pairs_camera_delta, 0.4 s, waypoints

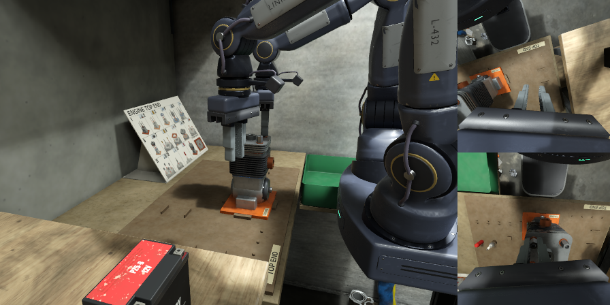R 105 -64 857, 1 95 31, -15 31 -94, 13. L 12 2 608, 1 95 31, -63 25 -74, 21. Base. Camera 1242, -1 -95 -31

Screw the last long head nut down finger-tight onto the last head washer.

R: position x=-1 y=-1 z=+0 rotation rx=+0.6 ry=+51.3 rz=+16.7 grip=-13 | L: position x=+0 y=+0 z=+0 | base forward=+0 left=+0 turn_left=+0.0
